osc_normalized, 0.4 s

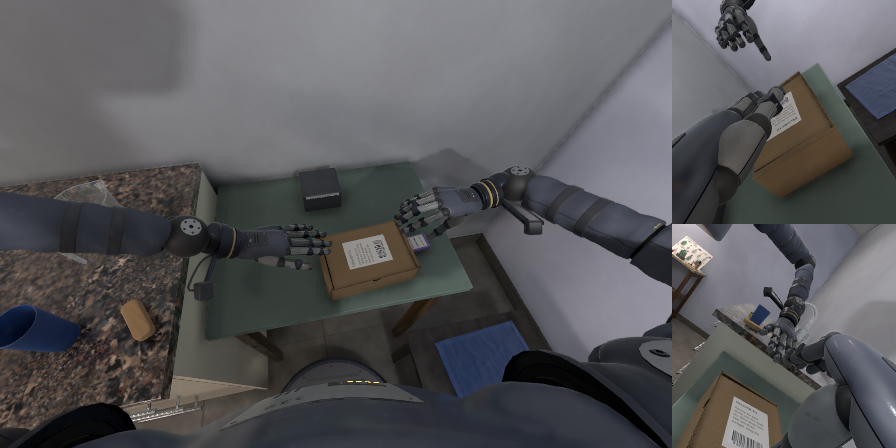R 405 -223 186, -10 64 -77, -12 76 64, 96, tips 15 -12 123, 21 102 125, 4 106 125, -12 107 122, -28 104 102. L 377 71 131, -1 -27 -96, -16 95 -26, 28, tips 56 -104 74, 27 -144 96, 5 -151 106, -18 -145 97, -40 -123 85. Base. Head -6 56. Camera 120 -7 670, 56 -6 -83, -11 -99 0

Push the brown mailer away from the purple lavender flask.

[0.000, 0.000, 0.000, 0.000, 0.000, 0.000, -1.00, 0.000, 0.000, 0.000, 0.000, 0.000, 0.000, 0.000, 0.000, 0.000, 0.000, 0.000, 0.000, 0.000, 0.000, 0.000, -0.004, 0.014, 0.020, 0.000, 0.000, 0.000, 0.40, 0.000, 0.000, 0.000, 0.000, 0.000, 0.000, 0.000, 0.000, 0.000, 0.000, 0.000, 0.000, 0.000, 0.000, 0.000, 0.000, 0.000, 0.000, 0.000, 0.000]
